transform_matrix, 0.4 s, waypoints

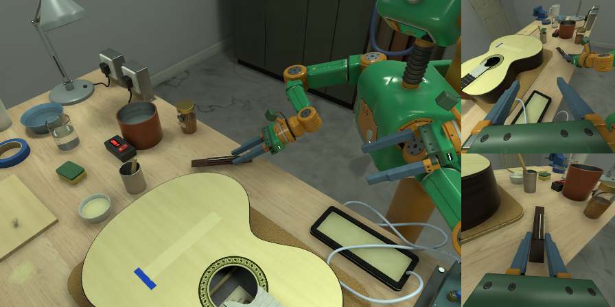R 480 0 28, 88 7 -47, 7 -100 -1, 27. L 212 231 212, 85 -15 -50, -19 -98 -4, 80. Camera 469 706 700, 3 -73 -68, -100 2 -6
right matrix: 0.471 0.073 0.879 0.480 0.029 -0.997 0.067 0.000 0.882 -0.006 -0.472 0.028; gripper: 0.027
left matrix: 0.484 -0.194 0.853 0.212 -0.130 -0.980 -0.149 0.231 0.866 -0.039 -0.499 0.212; gripper: 0.080

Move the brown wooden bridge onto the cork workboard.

right matrix: 0.472 0.065 0.879 0.481 0.026 -0.998 0.059 0.000 0.881 -0.005 -0.473 0.019; gripper: 0.000
left matrix: 0.483 -0.194 0.854 0.212 -0.130 -0.980 -0.149 0.231 0.866 -0.040 -0.499 0.212
